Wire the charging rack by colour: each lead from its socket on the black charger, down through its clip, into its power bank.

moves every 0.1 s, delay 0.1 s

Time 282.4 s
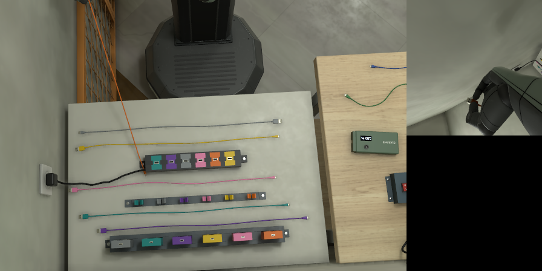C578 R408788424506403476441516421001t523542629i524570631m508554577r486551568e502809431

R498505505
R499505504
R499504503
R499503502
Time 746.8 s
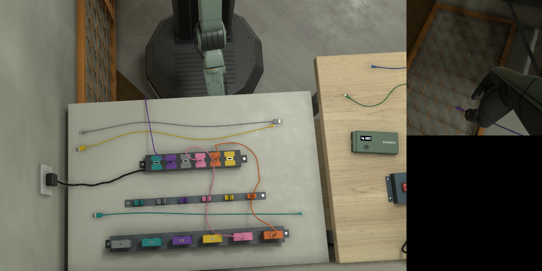C578 R460932352435538566429500430014t520533649i520579650m508552590r487548580e507859407

R488511512
R489506512500500499500
R491503510
R494501506
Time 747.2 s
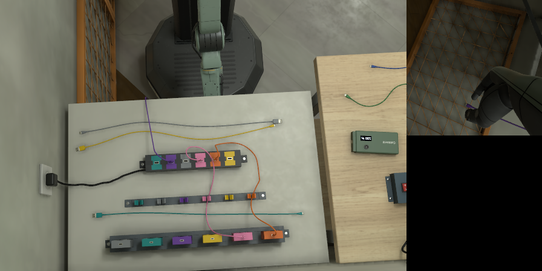C578 R455936357437539567427500431014t520533649i520579650m508552590r487548580e505859410

R497500504
R499500501
R499500500
hold
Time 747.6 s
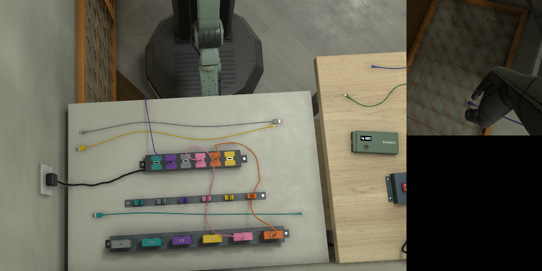C578 R453936358437539567427500431014t520533649i520579650m508552590r487548580e505860412

hold
R500500500500502500500t500503500i500498500
R500499499500505500500t500506500i500495500
R500499499500506500500t500506500i501492500
